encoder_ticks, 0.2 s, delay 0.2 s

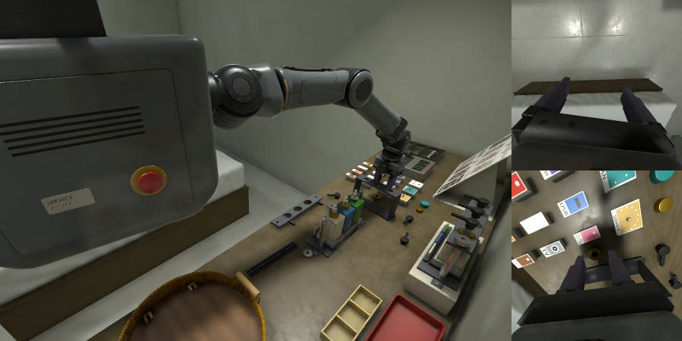R joints -35 93 -58 42 4 50 3, 51 -881 864, 0 0 -100, -100 -3 0, 43. L joints 26 -10 -30 86 12 -114 20, 505 0 920, 0 0 -100, 0 100 0, 94. Torso joints 456. Base. Camera -418 -49 1423, 76 -41 -51, -48 -88 -1
1655,3105,1385,2529,2097,2620,2083,43,2344,1933,1704,3028,2185,751,2279,94,456,0,0,2048

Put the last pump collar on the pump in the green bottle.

1810,3040,1405,2452,1829,2614,1834,43,2345,1933,1704,3029,2185,749,2279,94,455,0,0,2048
